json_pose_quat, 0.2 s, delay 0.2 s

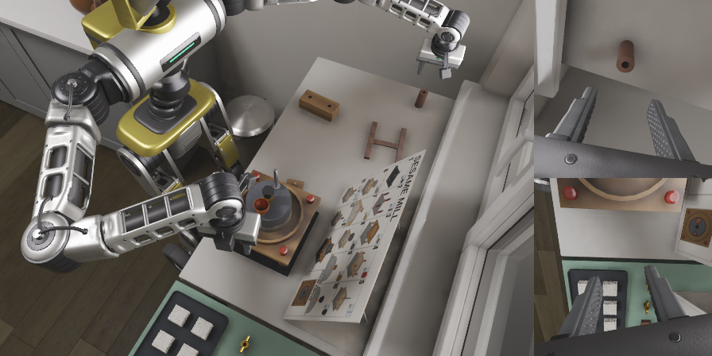R 429 -220 233, 0 0 -100, 89 45 0, 46. L 498 572 143, -9 24 -97, -95 -32 1, 54. Base. Camera 716 -427 1033, -36 40 -85, 78 62 -3
{"right": {"position": [0.429, -0.220, 0.233], "rotation": [0.001, 0.525, 0.851, -0.001], "gripper": 0.046}, "left": {"position": [0.498, 0.572, 0.143], "rotation": [0.074, -0.804, 0.580, 0.109], "gripper": 0.054}, "base": [0.000, 0.000, 0.000]}

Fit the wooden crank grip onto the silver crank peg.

{"left": {"position": [0.498, 0.572, 0.086], "rotation": [0.081, -0.772, 0.623, 0.102]}}
